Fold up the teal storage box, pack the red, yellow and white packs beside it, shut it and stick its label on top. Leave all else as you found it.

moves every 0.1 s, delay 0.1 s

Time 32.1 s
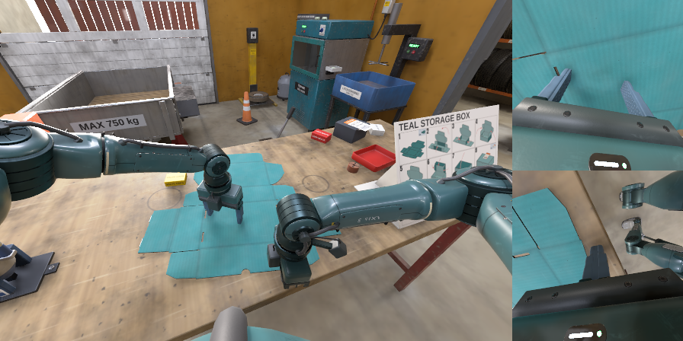C538 R519620304500600500510500401000e593557307 L477621348502600507595501469086e423536302 E494538

hold
hold
R500503504 L500515500
R500505507 L500518500
R500504508
R499502508 L500519500
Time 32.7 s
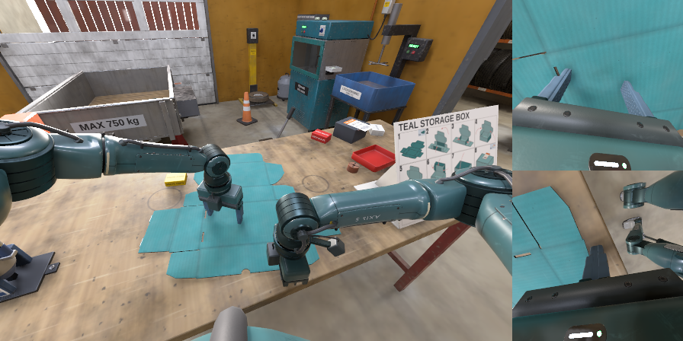C537 R519621306500600500510500401000e593557308 L477621349502600507595501469086e423536303 E494538

R499502509
R499502508
hold
hold
R500502506
R500501507
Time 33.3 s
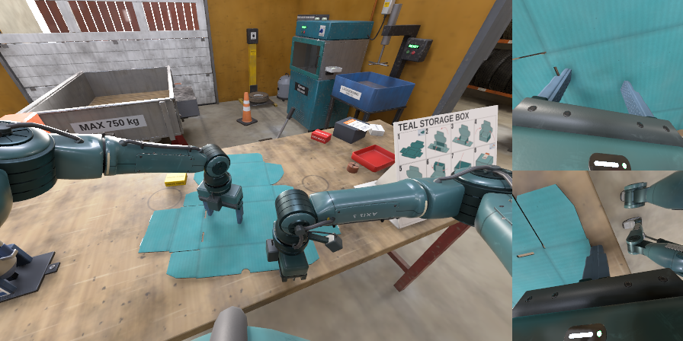C537 R518621307500600499510499401000e593557308 L477621349502600507595501469086e423536303 E494538

R499500507
R499499507
R499497506
R499496506
R499495506
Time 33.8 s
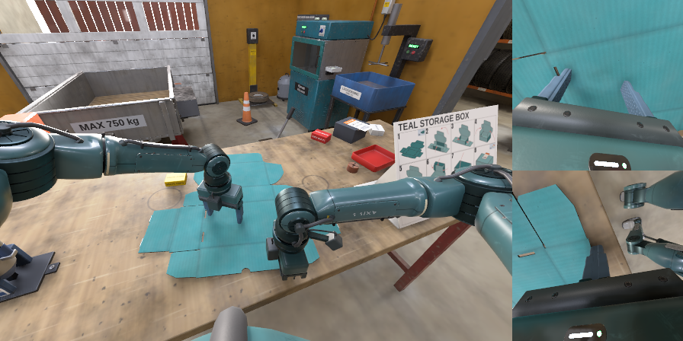C537 R519620308500600499510499401000e593557308 L477621349502600507595501469086e423536303 E494538

R499493507
R499491507
R499490508
R498488509
R498488510
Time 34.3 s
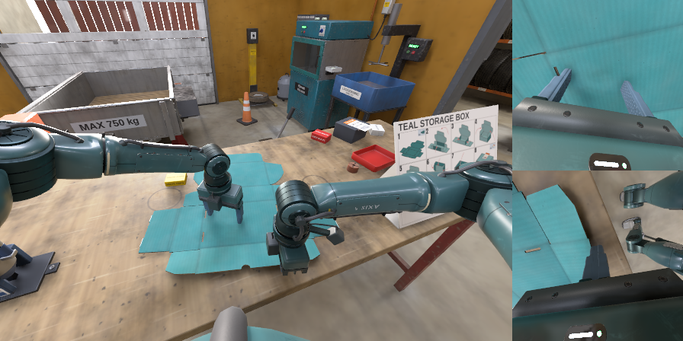C537 R519615309500600499510499401000e593555308 L477621349502600507595501470086e423536303 E494538

R498491509
hold
hold
hold
R498496508
